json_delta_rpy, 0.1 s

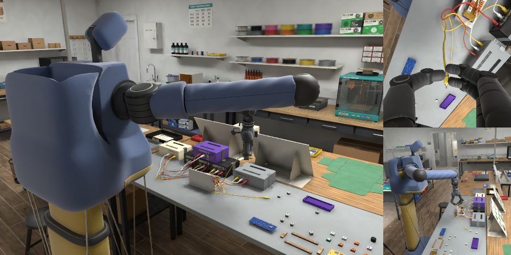R 648 -395 263, 7 2 -100, 93 37 7, 1, tips 0 -15 158, 15 6 160, -15 13 160. Base. Camera -710 -1027 890, 77 56 -30, 59 -81 -1

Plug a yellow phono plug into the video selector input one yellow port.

{"arm": {"position": {"x": -3.1, "y": 9.8, "z": 21.1}, "rotation": {"roll": -0.2, "pitch": 0.1, "yaw": 1.2}, "grip": 0.00}}
